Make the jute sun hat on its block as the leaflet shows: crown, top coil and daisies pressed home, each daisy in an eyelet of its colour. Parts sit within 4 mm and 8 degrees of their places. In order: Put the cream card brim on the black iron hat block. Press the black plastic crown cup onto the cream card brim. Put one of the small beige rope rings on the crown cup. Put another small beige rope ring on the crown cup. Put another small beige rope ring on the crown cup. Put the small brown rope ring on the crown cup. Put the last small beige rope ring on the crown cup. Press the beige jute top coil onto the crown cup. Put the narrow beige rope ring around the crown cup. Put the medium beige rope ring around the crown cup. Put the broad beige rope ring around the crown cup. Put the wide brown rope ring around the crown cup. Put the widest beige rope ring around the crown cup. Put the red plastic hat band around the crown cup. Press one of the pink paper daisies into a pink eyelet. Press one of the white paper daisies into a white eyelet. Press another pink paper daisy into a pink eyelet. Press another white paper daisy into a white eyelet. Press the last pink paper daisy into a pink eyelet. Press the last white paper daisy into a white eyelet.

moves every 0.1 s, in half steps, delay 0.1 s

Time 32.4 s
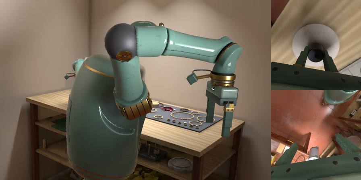C513 R562575463500600500487500599110e491514445 L413631745500600500510500600040e433587676

hold
hold
hold
L500502500
L500506500500500500530
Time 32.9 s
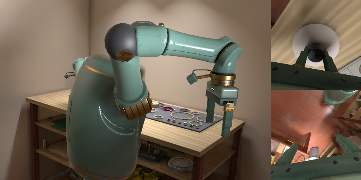C513 R562575463500600500487500599110e491514445 L413631745500600500510500600040e433587676

hold
hold
hold
L500494500
L500468500
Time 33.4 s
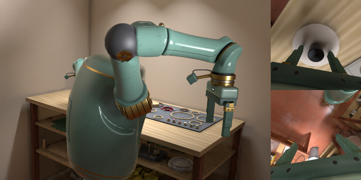C513 R562575463500600500487500599110e491514445 L413631745500600500510500600070e433587676

L506440499
L538436493
L575450489
L598474486
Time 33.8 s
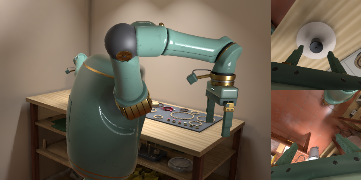C513 R562575463500600500487500599110e491514445 L419620744500600501510499600070e431584675

L607492483498498500500e488504486
L612502480e493498495
L613502480e498494500
L613502480e503488507
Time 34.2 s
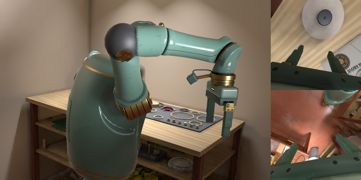C513 R562575463500600500487500599110e491514445 L442618741499600501509499600070e429584673

L613502482498498498500e510486514
L613502482e516484521
L611502482e524488527
L611502482498498498500e529490530
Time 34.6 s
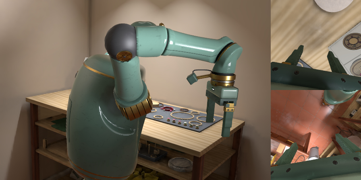C513 R562575463500600500487500599110e491514445 L469618737499600500508500600070e432581677

L613500482e536486535
L613500482e542480538
L613500482e548480539
L611500484500498498500e552484538
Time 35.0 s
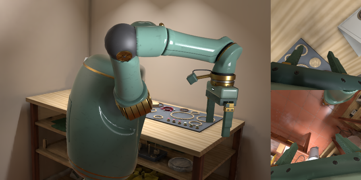C513 R562575463500600500487500599110e491514445 L490618733499600500507500600070e441577685

L611500484e562486540
L611500484e568486539
L611500482e571484535
L611500482500498498500e575480532
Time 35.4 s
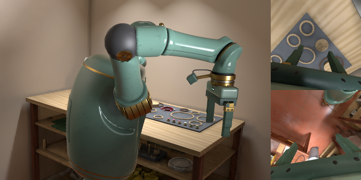C513 R562575463500600500487500599110e491514445 L514618730499600500506500600070e456573693

L609500483e582480529
L609500483
L611500484
L611498484500498498500
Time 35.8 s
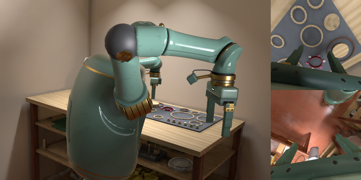C513 R562575463500600500487500599110e491514445 L538618726499600500505500600070e474569699

L611498484
L611500484
L611500484e605480491
L611500484500498498500e609480482
